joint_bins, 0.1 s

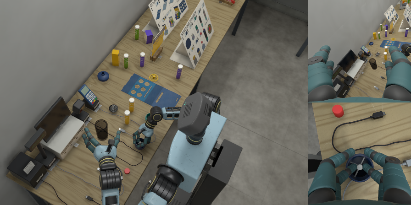R joints -10 31 -26 115 48 -64 43, 345 -82 47, 15 56 -81, 97 -26 0, 16, tips 19 -16 131, 19 16 131, -19 14 130, -19 -13 130. L joints 13 66 36 141 -74 67 -104, 378 191 575, 65 -71 -29, -76 -55 -35, 112, tips 19 66 131, 19 -66 131, -19 -66 131, -19 66 131. Torso joints 862. Base. Camera -11 645 1737, 20 -51 -84, -88 -48 7

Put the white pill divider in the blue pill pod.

128 129 129 130 128 126 130 38 128 128 128 128 128 128 128 128 128 128 128 128 128 128 128 128 128 128 128 255 128 128 128 128 128 128 128 128 128 128 128 128 128 128 128 128
